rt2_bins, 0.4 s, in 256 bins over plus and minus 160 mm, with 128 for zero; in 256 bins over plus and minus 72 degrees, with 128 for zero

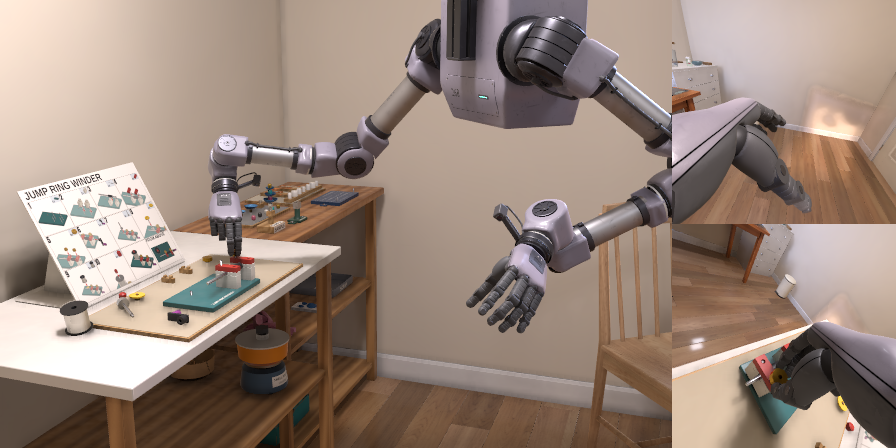R 505 -383 97, -1 2 -100, 17 99 1, 17, tips 15 30 124, 22 63 125, 5 60 125, -12 42 56, -28 40 51. L 243 364 164, 72 -6 -69, -24 -95 -17, 96, tips 15 12 123, 26 -105 124, 5 -106 125, -16 -106 122, -40 -102 103. Base. Camera 855 1495 619, -30 -92 -24, -95 31 -2

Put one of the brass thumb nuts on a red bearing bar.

0 128 127 127 128 127 76 252 127 132 126 128 126 127 128 127 127 128 129 128 128 128 128 128 128 128 128 128 128 0 128 128 128 128 128 128 128 128 128 128 128 128 128 128 128 128 128 128
